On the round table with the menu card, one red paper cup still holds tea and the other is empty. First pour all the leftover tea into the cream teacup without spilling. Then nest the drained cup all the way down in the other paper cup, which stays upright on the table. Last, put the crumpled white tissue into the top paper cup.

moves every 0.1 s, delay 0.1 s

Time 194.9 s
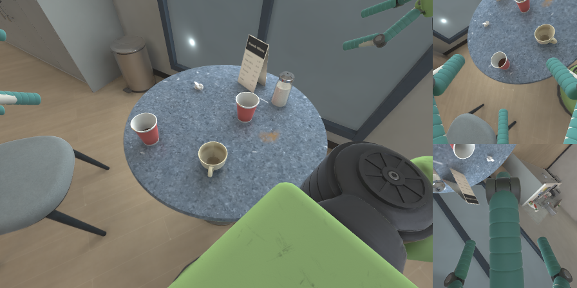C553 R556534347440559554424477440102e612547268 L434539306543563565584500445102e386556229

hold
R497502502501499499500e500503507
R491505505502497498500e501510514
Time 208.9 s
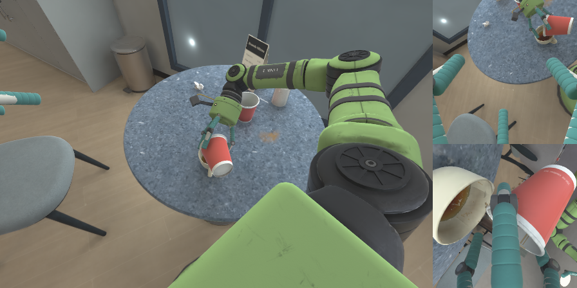C553 R495612331463545419564449443078e568560339 L434539306543563565584500445102e386556230

hold
hold
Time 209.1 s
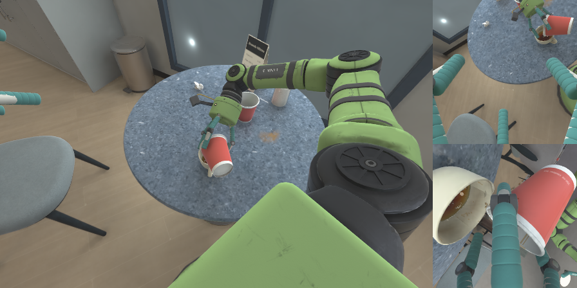C553 R495612331463545419564449443078e568560339 L434539306543563565584500445102e386556230

hold
hold
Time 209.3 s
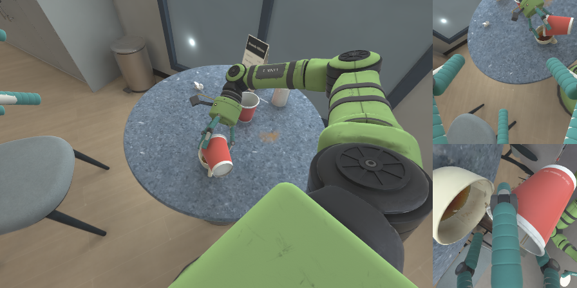C553 R495612331463545419564449443078e568560339 L434539306543563565584500445102e386556230

hold
hold
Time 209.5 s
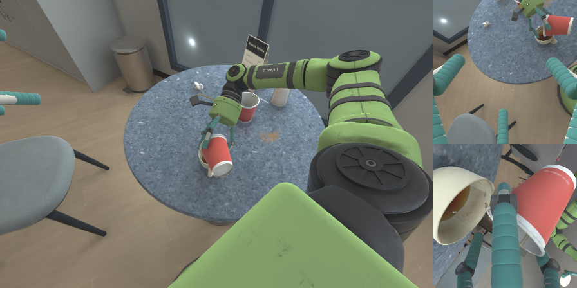C553 R495612331463545419564449443078e568560339 L434539306543563565584500445102e386556230

hold
R501496501502501500500
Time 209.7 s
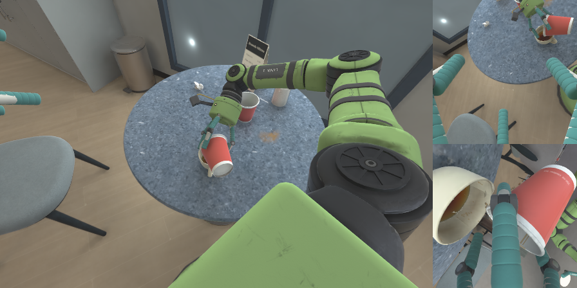C553 R495612331463545419564449443078e568560339 L434539306543563565584500445102e386556230

R502492504506501500500
R505485511512503500500
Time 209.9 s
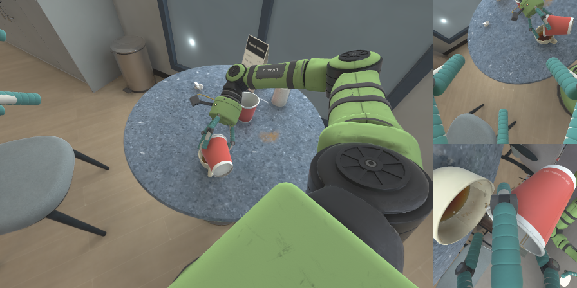C553 R495612331463545419564449442078e568560339 L434539306543563565584500445102e386556230

R508481518517504501500
R511480523521505501500
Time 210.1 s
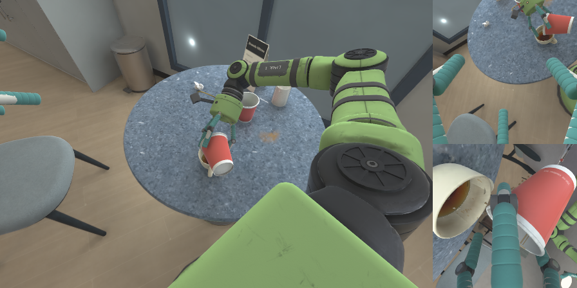C553 R496609333461551423563454438078e572557338 L434539306543563565584500445102e386556230

R513482526523505501500
R514484527524505501500
